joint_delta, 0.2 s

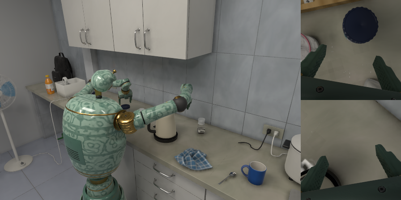R joints 119 42 -111 69 -85 77 -47, 657 -275 164, 29 31 -91, 73 -68 0, 84. L joints 110 35 -90 107 -150 137 75, 513 200 165, 22 33 -92, 85 -53 1, 84. Torso joints 279. Base. Camera -636 -947 818, 74 56 -37, 59 -80 -3

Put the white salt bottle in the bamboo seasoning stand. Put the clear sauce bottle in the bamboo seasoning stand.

R500499500501499500502500 L499502501501500499500500 B503452477
